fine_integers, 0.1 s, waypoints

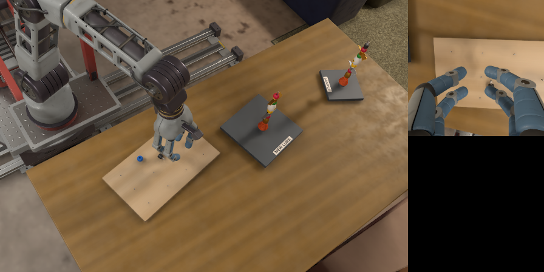R 804 168 65, 15 7 -99, 25 -97 -3, 27, tips 18 -22 147, 18 21 147, -18 22 147, -18 -22 147. Camera 1207 -160 1011, -35 37 -86, 58 81 11
80393,16839,6506,-30531,-3907,-2435,2716,1842,-2175,14655,1842,2141,14653,-1842,2210,14674,-1842,-2176,14668

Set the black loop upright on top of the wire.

80026,13687,4476,-31090,-3226,-865,2754,1842,-2184,14654,1842,2199,14627,-1842,2221,14669,-1842,-2206,14675
